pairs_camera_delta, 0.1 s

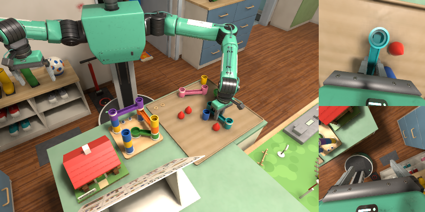R -508 -109 803, 1 70 71, -97 17 -15, 110. L 315 54 1028, 1 70 71, -86 37 -36, 23. Base. Camera 1561, -1 -70 -71

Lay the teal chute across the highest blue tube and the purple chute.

R: position x=+0 y=+0 z=+0 rotation rx=-0.1 ry=+0.0 rz=+0.0 | L: position x=+1 y=-6 z=-6 rotation rx=-0.1 ry=+0.0 rz=+0.0 grip=-11
